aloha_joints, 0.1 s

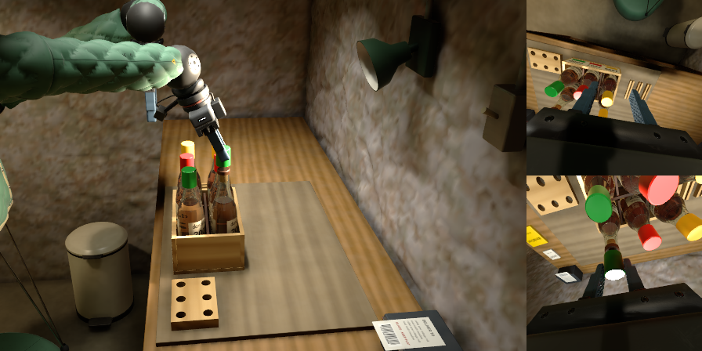R joints -29 130 40 117 101 -64 58, 728 -314 301, 42 -3 -91, 7 100 0, 33. L joints 114 16 -83 105 -65 96 -92, 583 -147 344, 0 0 -100, 7 100 0, 56. Torso joints 521. Camera 582 -1369 756, 20 88 -43, 98 -21 3
[1.986, 0.271, -1.456, 1.829, -1.133, 1.675, -1.609, 0.51, -0.503, 2.265, 0.699, 2.043, 1.758, -1.113, 1.009, 0.30, 0.521]

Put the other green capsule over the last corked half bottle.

[1.986, 0.271, -1.457, 1.828, -1.133, 1.676, -1.609, 0.51, -0.510, 2.264, 0.692, 2.053, 1.745, -1.102, 1.020, 0.28, 0.521]
